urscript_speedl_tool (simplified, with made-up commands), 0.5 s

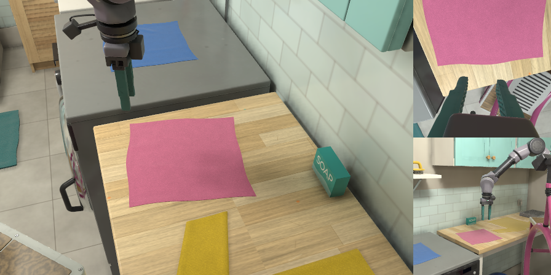R -151 497 651, 0 100 0, -5 0 -100, 36. Camera 1514, 1 68 73, 100 -2 0

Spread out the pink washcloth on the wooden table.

speedl(in_tool([-0.042, -0.096, 0.074, 0.00, 0.01, -0.26]), a=5)
rq_move(151)
